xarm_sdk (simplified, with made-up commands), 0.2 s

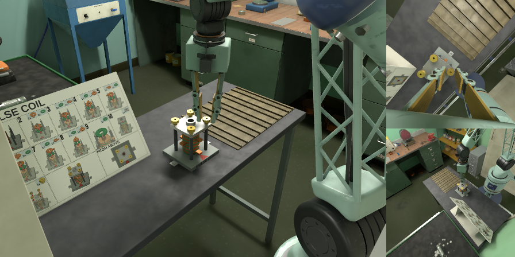R 492 -271 155, 0 0 -100, -93 -36 0, 34. Base. Camera 57 509 693, 44 -71 -55, -85 -53 0
arm.set_servo_cartesian([491.6, -271.1, 155.0, -179.8, -0.2, -69.1])
arm.set_gripper_position(164)
base.move(0.0, 0.0, 0.0)

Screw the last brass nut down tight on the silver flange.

arm.set_servo_cartesian([491.7, -271.3, 154.8, -179.8, -0.2, -49.6])
base.move(-0.1, -0.1, 0.0)
